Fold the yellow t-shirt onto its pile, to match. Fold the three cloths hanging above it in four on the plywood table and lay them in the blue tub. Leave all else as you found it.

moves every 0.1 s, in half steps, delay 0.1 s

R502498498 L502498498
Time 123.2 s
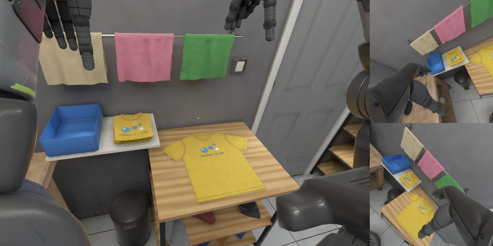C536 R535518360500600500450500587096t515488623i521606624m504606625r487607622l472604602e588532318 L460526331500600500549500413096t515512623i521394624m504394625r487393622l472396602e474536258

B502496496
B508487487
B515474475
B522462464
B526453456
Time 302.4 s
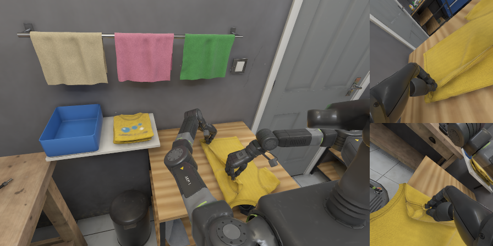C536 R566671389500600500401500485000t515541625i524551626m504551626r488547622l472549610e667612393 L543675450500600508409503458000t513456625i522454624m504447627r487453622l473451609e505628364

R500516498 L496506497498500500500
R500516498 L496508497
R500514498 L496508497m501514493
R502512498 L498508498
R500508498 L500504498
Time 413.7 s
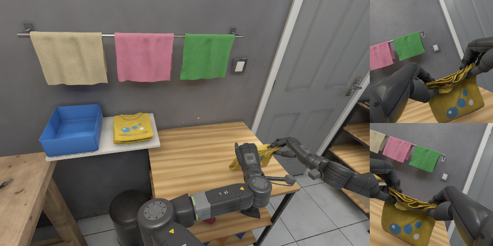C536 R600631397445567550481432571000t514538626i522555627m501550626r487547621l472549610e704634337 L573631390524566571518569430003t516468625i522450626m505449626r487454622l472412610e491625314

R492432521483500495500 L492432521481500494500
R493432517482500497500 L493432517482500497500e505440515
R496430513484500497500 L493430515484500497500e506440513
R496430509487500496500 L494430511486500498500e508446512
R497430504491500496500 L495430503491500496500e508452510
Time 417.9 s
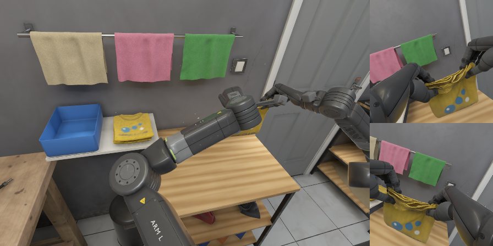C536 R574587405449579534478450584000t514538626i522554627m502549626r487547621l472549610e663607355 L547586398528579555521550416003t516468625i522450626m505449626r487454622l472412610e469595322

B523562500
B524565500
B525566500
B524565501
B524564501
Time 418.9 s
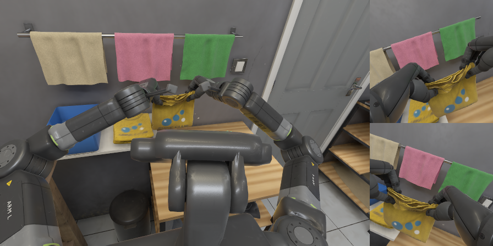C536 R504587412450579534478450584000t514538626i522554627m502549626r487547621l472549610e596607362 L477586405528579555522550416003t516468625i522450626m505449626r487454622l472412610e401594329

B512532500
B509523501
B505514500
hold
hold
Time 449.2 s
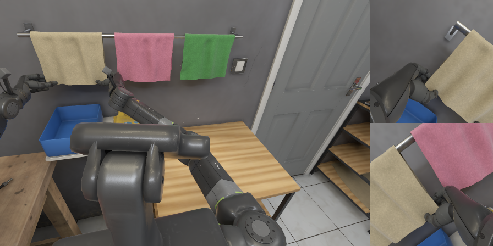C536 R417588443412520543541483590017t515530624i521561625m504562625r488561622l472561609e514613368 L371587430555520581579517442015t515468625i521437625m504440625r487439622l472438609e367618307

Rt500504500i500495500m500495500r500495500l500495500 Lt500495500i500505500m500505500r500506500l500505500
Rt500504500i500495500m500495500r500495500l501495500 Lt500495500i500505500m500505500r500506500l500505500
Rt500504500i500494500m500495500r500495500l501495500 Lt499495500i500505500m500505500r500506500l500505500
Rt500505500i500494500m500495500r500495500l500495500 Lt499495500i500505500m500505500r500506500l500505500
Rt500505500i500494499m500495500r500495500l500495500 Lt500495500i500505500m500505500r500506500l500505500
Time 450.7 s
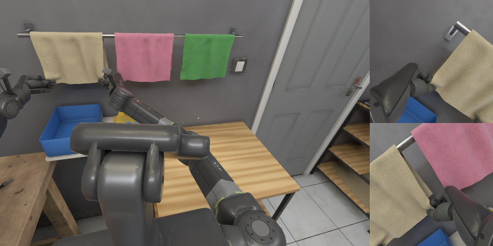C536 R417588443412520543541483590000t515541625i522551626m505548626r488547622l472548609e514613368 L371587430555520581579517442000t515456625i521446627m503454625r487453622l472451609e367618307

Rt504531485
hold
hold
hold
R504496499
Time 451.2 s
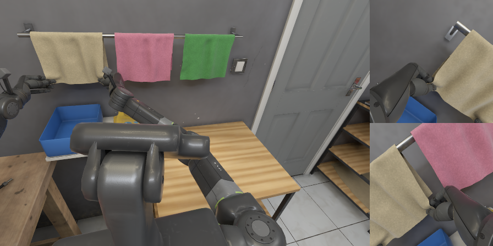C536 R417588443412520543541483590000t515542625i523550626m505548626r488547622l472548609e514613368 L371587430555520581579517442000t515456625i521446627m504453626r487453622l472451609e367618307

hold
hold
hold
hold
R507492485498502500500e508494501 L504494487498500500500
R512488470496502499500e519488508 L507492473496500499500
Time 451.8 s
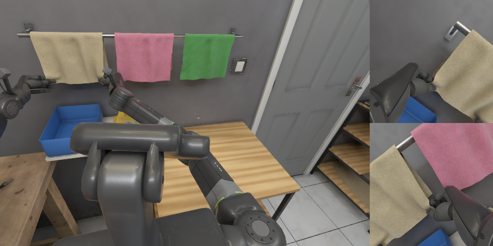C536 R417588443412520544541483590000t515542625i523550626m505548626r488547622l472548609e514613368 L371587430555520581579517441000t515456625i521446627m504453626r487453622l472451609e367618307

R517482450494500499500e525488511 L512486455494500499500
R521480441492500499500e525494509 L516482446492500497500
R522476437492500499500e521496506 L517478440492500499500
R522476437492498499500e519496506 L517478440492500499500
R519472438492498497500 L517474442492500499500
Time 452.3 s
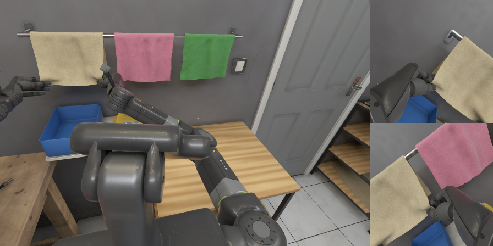C536 R421583428413524543541488590000t515542625i523551626m505548626r488547622l472548609e522611371 L374583416555524580580512441000t515456625i521446627m504453625r487453622l472451609e361617296

R519468440493500495500 L519470442492502501500
R517464440493500495500 L519466440490502500500
R517462442492500497500 L519462440492502501500
R517462442492498497500e500470500 L521460443491502503500
R519462442493498495500e500466500 L521460443491502503500
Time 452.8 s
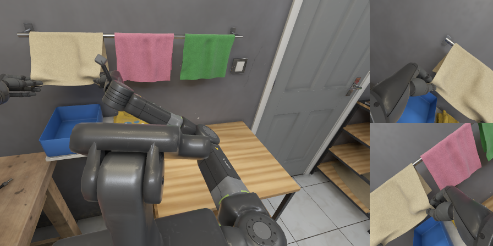C536 R425575413414530540540493591000t516542625i523551626m505548626r488547622l472548609e523606371 L378575401556530577580507440000t515455625i521446627m504453625r487453622l472451609e358612288

R520462445495500495500e498468500 L521462443494500501500
R519464442496500497500e494472497 L519464442496500501500e491480472
R517464442496500497500 L519462442496502501500e493478472
R519460440496500497500 L521458441496502501500e494478475
R521462443496500497500 L523462443
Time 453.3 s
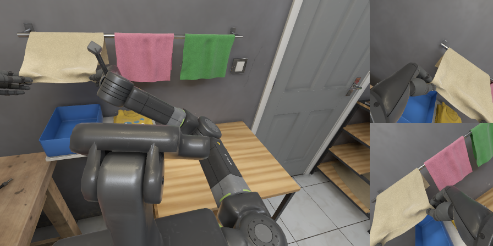C536 R429567400415534539540495591000t516542625i523551626m505548626r488547622l472548609e522600371 L382567387556534576579505439000t515455625i521446627m504453625r487453622l472451609e356607283

R521462443e511450496 L522462445496500501500
R523464443498498498500e523432494 L522464445
R524464443e528426491 L524464443
R527466442e529424485 L527466440
R527472440498500500500e526430482 L527472440498502500500
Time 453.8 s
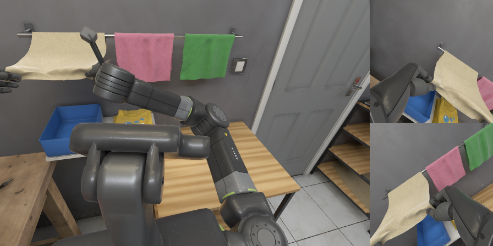C536 R434558385415536538539495592000t516542625i523551626m505548626r488547622l472548609e526586369 L387558373555536575579504439000t515455625i521446627m504453625r487453622l472451609e355603278

R533474443e532430479 L531472441
R537478444e539432477 L537478444
R544480447e545434474 L542480447500500502500
R546482449e545442474 L545482451
R540484460e532460479 L540484460
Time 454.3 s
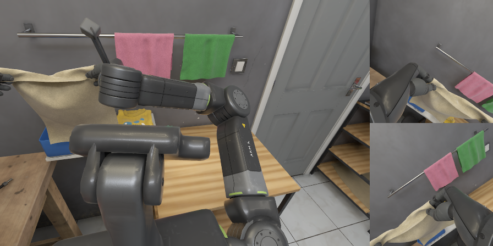C536 R444552369415536538540496592000t516542625i523551626m505548626r488547622l472548609e538565362 L397552357556536575579504439000t515455625i521446627m504453625r487453622l472451609e355599274

R528490470e516480489 L530490471
R515494484 L517494485
hold
hold
hold
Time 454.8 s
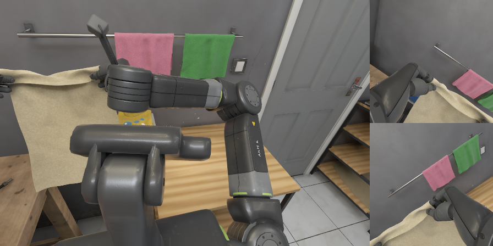C536 R448551365415536538539496592000t516542625i523551626m505548626r488547622l472548609e541562361 L400551353556536575579504439000t515455625i521446627m504453625r487453622l472451609e355598275

hold
hold
L504498501
hold
hold
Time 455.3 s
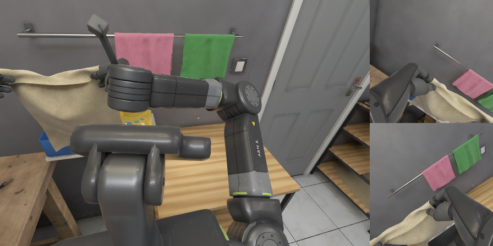C536 R448551365415536538539496592000t516542625i523551626m505548626r488547622l472548609e541563361 L401551353556536575579504439000t515455625i521446627m504453625r487453622l472451609e355598275

hold
hold
hold
hold
hold
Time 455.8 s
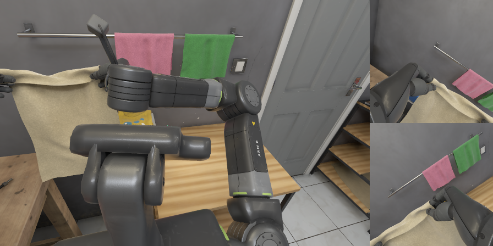C536 R448551365415536538539496592000t516542625i523551626m505548626r488547622l472548609e541563361 L401551353556536575579504439000t515455625i521446627m504453625r487453622l472451609e355598275

hold
hold
hold
hold
hold
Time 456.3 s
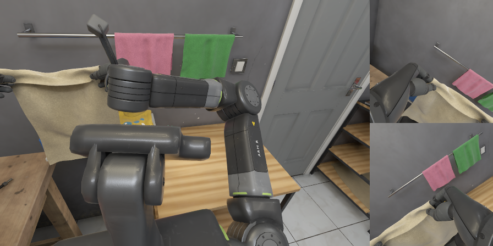C536 R448551365415536538539496592000t516542625i523551626m505548626r488547622l472548609e541563361 L401551353556536575579504439000t515455625i521446627m504453625r487453622l472451609e355598275

hold
hold
hold
hold
hold
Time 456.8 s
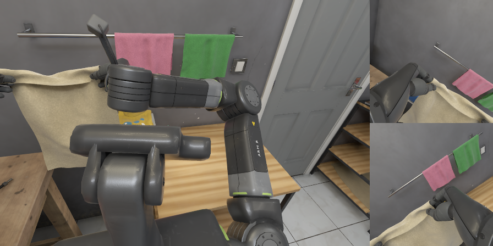C536 R448551365415536538539496592000t516542625i523551626m505548626r488547622l472548609e541563361 L401551353556536575579504439000t515455625i521446627m504453625r487453622l472451609e355598275

hold
hold
hold
hold
hold
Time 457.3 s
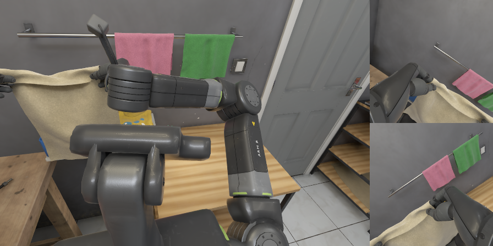C536 R448551365415536538539496592000t516542625i523551626m505548626r488547622l472548609e541563361 L401551353556536575579504439000t515455625i521446627m504453625r487453622l472451609e355598275

hold
hold
hold
hold
hold
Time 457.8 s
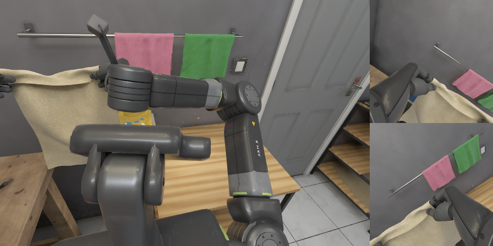C536 R448551365415536538539496592000t516542625i523551626m505548626r488547622l472548609e541563361 L401551353556536575579504439000t515455625i521446627m504453625r487453622l472451609e355598275

hold
hold
hold
hold
hold
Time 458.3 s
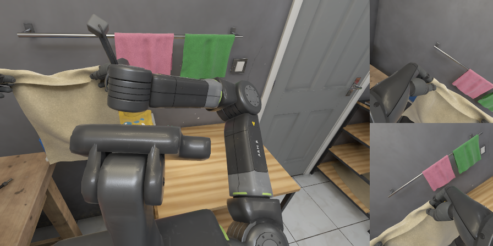C536 R448551365415536538539496592000t516542625i523551626m505548626r488547622l472548609e541563361 L401551353556536575579504439000t515455625i521446627m504453625r487453622l472451609e355598275

B500498500
B499491500
B497480500
R512498500500500500500 B496468500
B495457500
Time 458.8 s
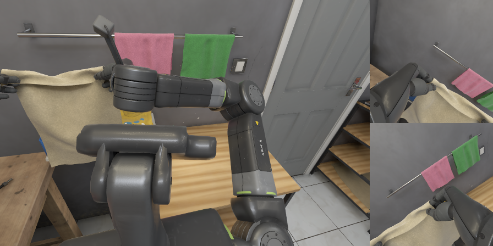C536 R454551366415537538539496592000t516542625i523551626m505548626r488547622l472548609e549563362 L407551354556536575579504439000t515455625i521446627m504453625r487453622l472451609e363597277

B493448500
B492443499
B492438499
B492435500
B492434500
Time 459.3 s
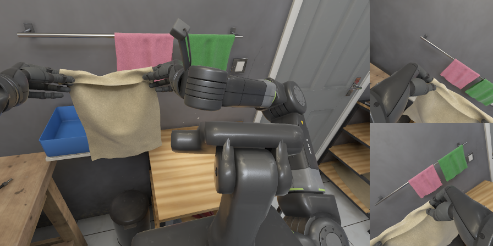C536 R487551370415537538539496592000t516542625i523551626m505548626r488547622l472548609e580563366 L440551358556536575579504439000t515455625i521446627m504453625r487453622l472451609e394597280

B492435500
B492438500
B492444500
B493452499
B495460500
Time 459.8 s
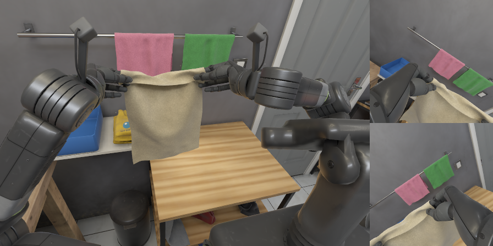C536 R519551374415536538540496592000t516542625i523551626m505548626r488547622l472548609e611562370 L472551362556536575579504439000t515455625i521446627m504453625r487453622l472451609e426598284

B497471500
L494500499 B498482500
hold
hold
hold
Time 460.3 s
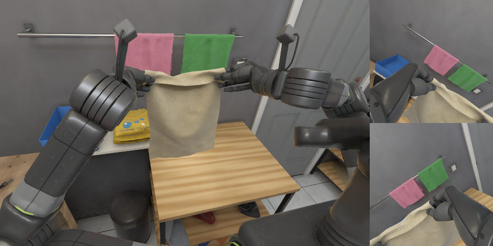C536 R527551375415536538540496592000t516542625i523551626m505548626r488547622l472548609e619562371 L480551363556536575579504439000t515455625i521446627m504453625r487453622l472451609e434598285

hold
hold
hold
hold
hold
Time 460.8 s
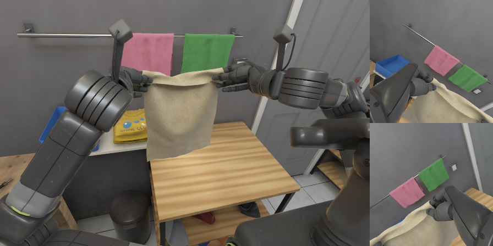C536 R527551375415536538540496592000t516542625i523551626m505548626r488547622l472548609e620563371 L480551363556536575579504439000t515455625i521446627m504453625r487453622l472451609e434597285

hold
hold
hold
R516506499 L516504499
R529514499 L529514499
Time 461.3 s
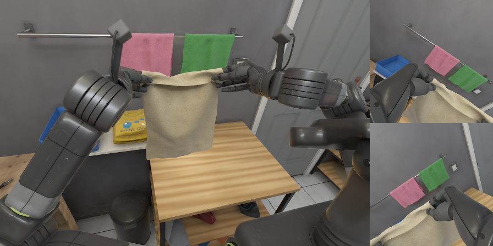C536 R527551375415537538540496592000t516542625i523551626m505548626r488547622l472548609e620563371 L480551363556536575579504439000t515455625i521446627m504453625r487453622l472451609e434597285

R543524500 L541524499
R551532499 L549532497
R555538498498500500500 L553538497498500500500
R553540497 L553540497
R551540497496500499500e546520504 L551540497496502499500
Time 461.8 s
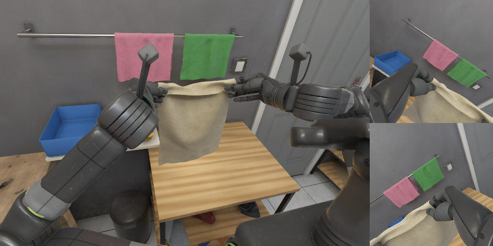C536 R538559375415536538540497592000t516542625i523551626m505548626r488547622l472548609e628568374 L491559363556537574579503439000t515455625i521446627m504453625r487453622l472451609e434598287

R549542497e548526507 L550540495
R549542497498500500500e546530506 L550540495496500499500
R549544497496500499500e544528502 L549544497
R549544497496500499500e547528500 L549544497496500499500
R547546496496500497500 L547546496
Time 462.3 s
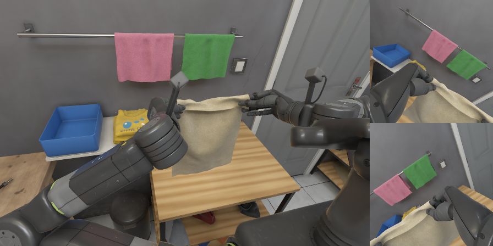C536 R551570374415538537540499592000t516542625i523551626m505548626r488547622l472548609e641575375 L503571362556538573579501439000t515455625i521446627m504453625r487453622l472451609e435598292

R545548496496500497500 L539540497496502499500
R541546497496500499500 L523524498
R527528497496500499500 L508506499
R511508498
hold
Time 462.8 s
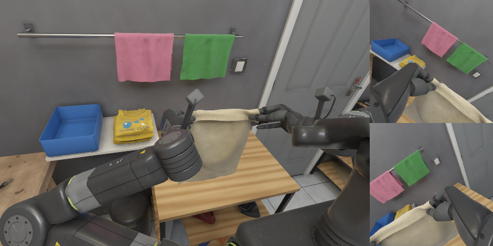C536 R560581373415540536539501592000t516542625i523551626m505548626r488547622l472548609e651583375 L510578362557539572578500438000t515455625i521446627m504453625r487453622l472451609e437598297

hold
hold
hold
R503502509 L504506509498498502500
R502506521498502498500 L509516518495498503500
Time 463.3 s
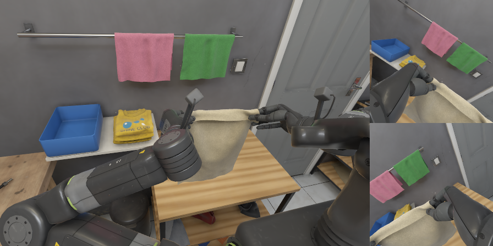C536 R559581374416540536539501592000t516542625i523551626m505548626r488547622l472548609e651583375 L510578362557540572579500438000t515455625i521446627m504453625r487453622l472451609e437598298

R504512533497502495500 L515528529495498503500
R507518540497502495500 L520536538494496501500
R515528541496502497500 L523540539492498501500
R522536536494502497500 L526540537492498501500
R525540531492500497500 L525542533492500499500
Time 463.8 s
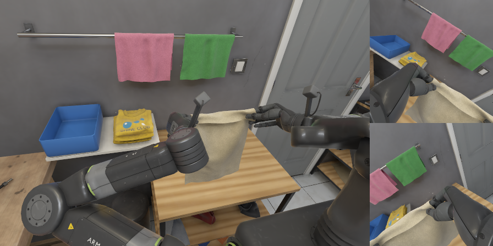C536 R562588384418544536541503591000t516542625i523551626m505548626r488547622l472548609e657591374 L514588372555545571580497440000t515455625i521446627m504453625r487453622l472451609e441601309

R525544529490500498500e546536484 L523544529492500497500e513514527
R520550524490500498500e537534484 L518548524491500496500
R514554521490502498500e526532489 L513552521490498498500
R507556519491502496500 L507554519490498498500
R502554523491502494500 L500554522490496500500
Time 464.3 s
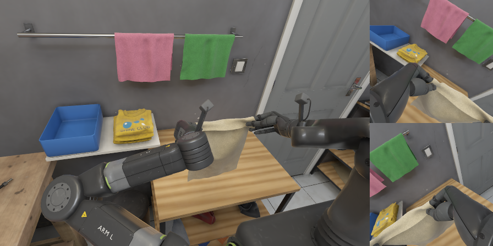C536 R566601391419549532542510590000t516542625i523551626m505548626r488547622l472548609e666600371 L519601378556549567580490441000t515455625i521446627m504454625r487453622l472451609e443606314

R495550530491502494500 L495550530488498500500
R491544537491502494500 L492544535490498500500
R489540541491502494500 L489542541490498500500
R490540543493502495500 L488540543490498500500
R490538545491502496500 L488538545490500500500
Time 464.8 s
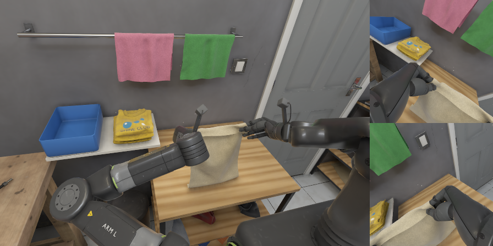C536 R564614401422556529544515589000t516542625i523551626m505548626r488547622l472548609e665607372 L516614388554556563581484444000t515455625i521446627m504454625r487453622l472451609e444613316

R489538547491502496500e493510505 L488536545490498500500
R488536547489502496500 L488536547488498500500e508508512
R488534547489502496500 L488534547488498498500e510506514
R488532547489502496500 L488534547488496498500e508508514
R489534547489502496500 L488536547488496498500
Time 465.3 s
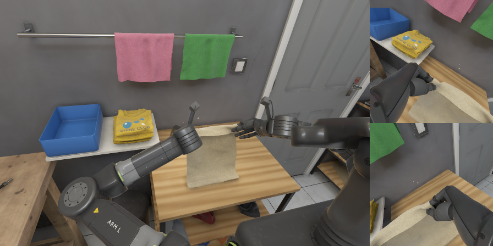C536 R561624413425561524546523586000t516542625i523551626m505548626r488547622l472548609e661610374 L513624401554562557582478447000t515455625i521446627m504454625r487453622l472451609e447616319

R489532547489502496500 L488534547488498498500
R489536547489502496500 L488534547486498498500
R488536547489502496500 L488534547488498498500
R488536547489502496500 L488534547489500496500
R489534547488502498500 L488536547489500496500
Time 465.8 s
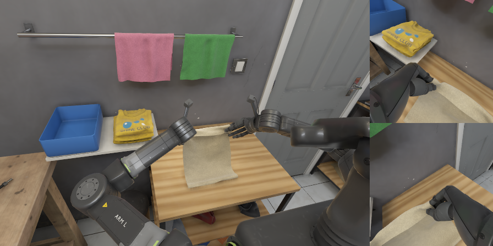C536 R558634426427566518548530582000t516542625i523551626m505547626r488547622l472548609e655613377 L510634414555566550582470451000t516455625i521446627m504454625r487453622l472451609e451619324

R489536547488500498500 L486536546488500498500
R489536547488500498500 L488536545488500498500
R490534545491500496500e470504511 L488534545490500498500e520502522
R492526535492500497500 L489526537492498499500
R495516526494500499500 L491516525494498499500
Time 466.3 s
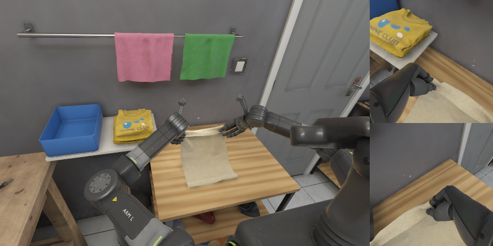C536 R555644437429569511549537579000t516542625i523551626m505547626r488547622l472548609e649615379 L507644425557570544581463454000t516455625i521446627m504454625r487453622l472451609e455621329

R498508512 L496508511
hold
R500498498 L500498498500500500500
hold
hold
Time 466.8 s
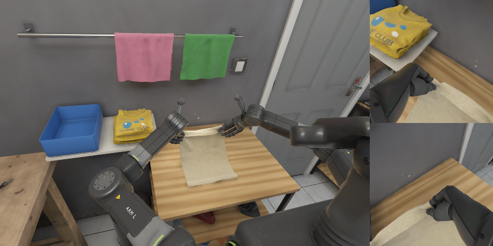C536 R554645440429570510549538579000t516542625i523551626m505547626r488547622l472548609e646616380 L506646427557570543581462455000t516455625i521446627m504454625r487453622l472451609e457621331

hold
hold
L499496496
R498496498 L497496495
hold
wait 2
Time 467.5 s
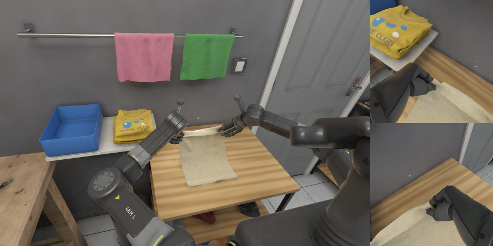C536 R554645440429570510549538579000t516542625i523551626m505547626r488547622l472548609e646616380 L506645427557570543581462455000t516455625i521446627m504454625r487453622l472451609e457621330

R506500489496502497500 L504500489498500500500
R508502477494502497500 L510502477494500499500
R512504466493502495500 L516504466490498498500
R516508458489502494500 L520508459486498499500
R519512453487502494500 L520512455486498499500
R519514453485502491500 L518514455484498499500
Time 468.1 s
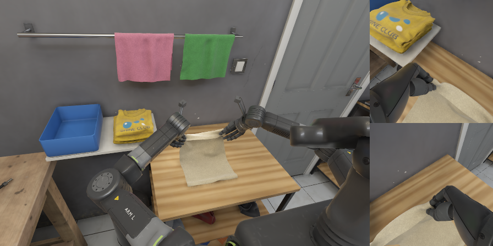C536 R557647432432573506552542575000t516542625i523551626m505547626r488547622l472548609e649616379 L509647420557573538581458459000t516455625i521446627m504454625r487453622l472451609e456621329

R516516454485504491500e509494497 L518514455484498499500
R514516456485504493500 L516516454484496499500
R514518456485504493500 L516520454484496499500e498498500
R516522456485502493500 L516522456482496499500
R516524456485502493500 L514522458482498501500
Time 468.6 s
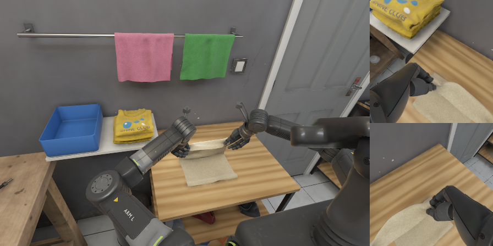C536 R561652422436577500556547568000t516542625i523551626m505547626r488547622l472548609e651615378 L513652409557577530582453467000t516455625i521446627m504454625r487453622l472451609e456622329

R514524458485504493500 L513524460484498501500
R511528459483504491500 L513528460484496499500
R511530463483502491500 L513530462482496499500
R510532465485502491500 L511532463482498501500
R510536465485502491500 L510536465482498501500
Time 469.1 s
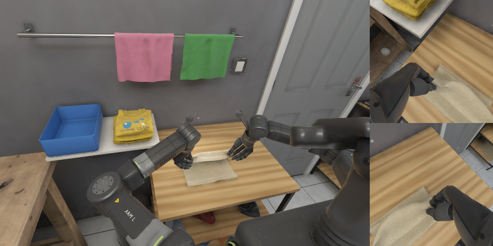C536 R565660410442581489562552559000t516542625i523551626m505547625r488547622l472548609e651619378 L517660398556581519582448478000t516455625i521446627m504454625r487453622l472451609e456625329

R508538467485502491500e496508499 L510538467484498499500
R507538471487502492500 L507538471484498499500
R505542474487502494500 L507542475484500501500
R506544477487500494500 L506542479486500501500
R505536483489500494500 L505536483490500500500
